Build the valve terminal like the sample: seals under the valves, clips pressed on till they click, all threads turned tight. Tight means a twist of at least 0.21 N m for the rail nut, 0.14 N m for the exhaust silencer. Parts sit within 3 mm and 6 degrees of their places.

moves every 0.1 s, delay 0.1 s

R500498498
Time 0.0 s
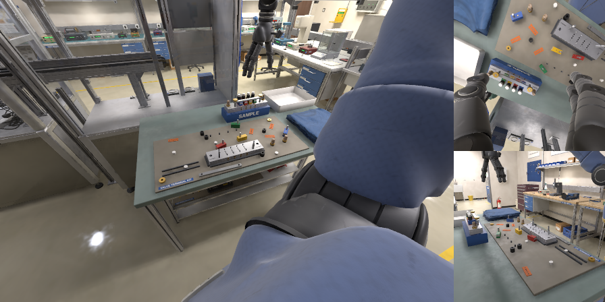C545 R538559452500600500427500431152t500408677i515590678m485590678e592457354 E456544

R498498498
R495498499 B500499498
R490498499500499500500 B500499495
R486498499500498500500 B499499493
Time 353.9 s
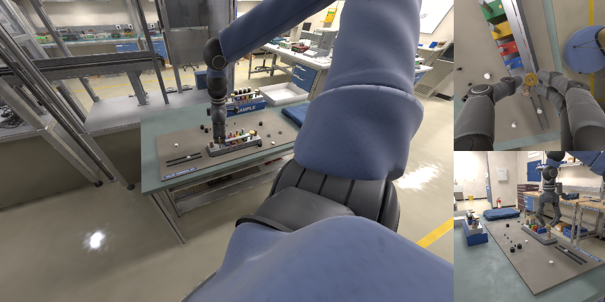C545 R490619393501600500512500401027t500475677i515524678m485524678e583477378 E452544

R499498498500452500500
R499498498500451500500
R499499498500451500500
R499499497500451501500
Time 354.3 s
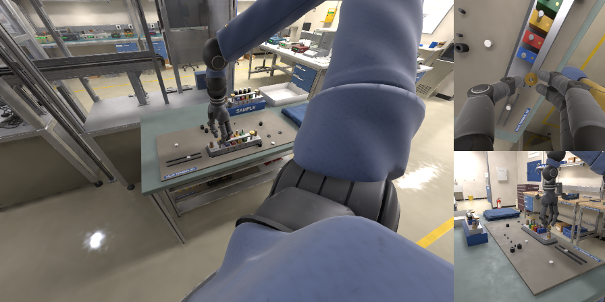C545 R490619393501600500574499433027t500475677i515524678m485524678e580473376 E452544

R499498497500452501500
R500498497500452500500
R499498497500451500500
R499499497500451500500
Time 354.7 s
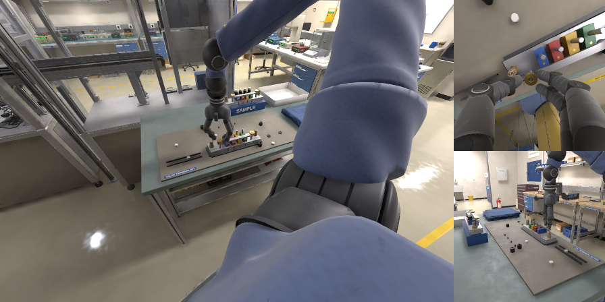C545 R489619392500600500600500498027t500475677i515524678m485524678e577470375 E452544

R500498497500452501500
R501498497500451501500
R502498498500452500500
R501499498500455500500
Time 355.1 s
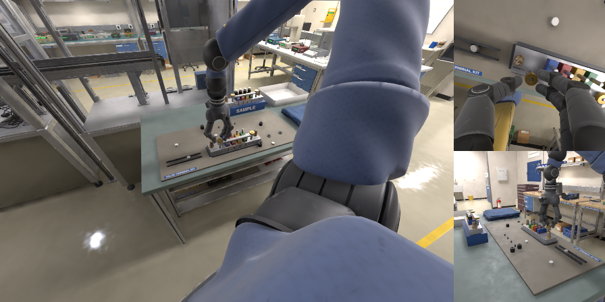C545 R489619392500600500576500564027t500475677i515524678m485524678e575467373 E452544

R500500498500466500500
R500501498500478500500
R501501498500489500500
hold
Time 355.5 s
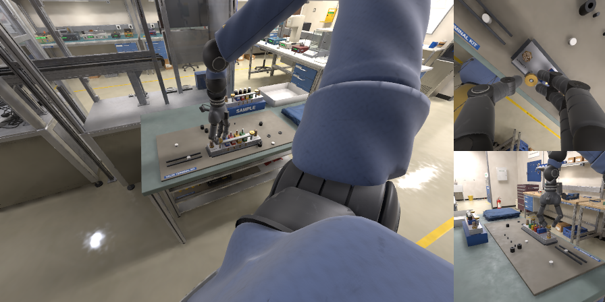C545 R489619392500600500541500591027t500475677i515524678m485524678e573465372 E452544

hold
R500499499
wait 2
Rt500504500i500496500m500496500
Rt500505500i500495500m500495500
Rt500505500m500495500
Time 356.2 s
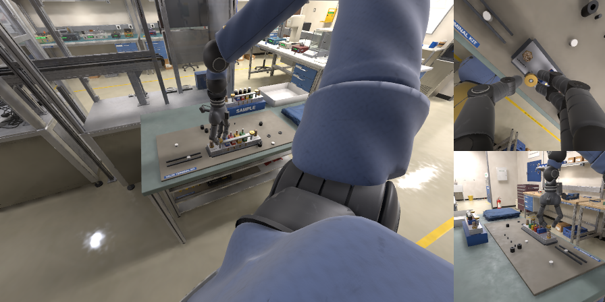C545 R490620392500600500540500591025t500476677i515524678m485523678e573465372 E452544

Rt500501500i500499500m500499500
Rt500502499i500499499m500497499
Rt500506497i500496498m500495497
R500499498501501500500t500504498i500498499m500496498
R499499498501507500500t500504499i500497500m500496499
